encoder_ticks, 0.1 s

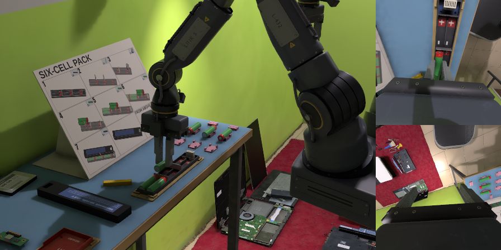R joints -7 9 5 105 -21 72 20, 393 -210 245, 0 0 -100, 0 100 0, 110. L joints -14 38 -46 106 7 36 77, 418 363 47, -2 7 -100, -96 -27 0, 17. Torso joints 498. Base. Camera -486 1208 637, 65 -67 -37, -72 -70 0
1966,2148,2103,3239,1805,2869,2271,110,1884,2478,1521,3259,2126,2463,2928,17,498,0,0,2048

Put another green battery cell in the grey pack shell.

1966,2148,2103,3239,1805,2869,2271,110,1886,2490,1524,3260,2128,2453,2931,0,498,0,0,2048
